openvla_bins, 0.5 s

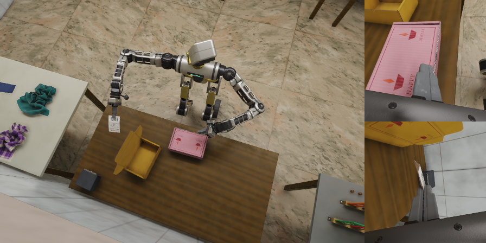R -448 -34 1522, -10 99 11, -11 10 -99, 0. L 121 72 1575, -74 23 63, 28 -75 60, 0. Base. Camera 2440, -6 -33 -94

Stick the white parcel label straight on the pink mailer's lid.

197 76 105 127 119 100 0 144 178 106 128 128 128 0 128 128 128
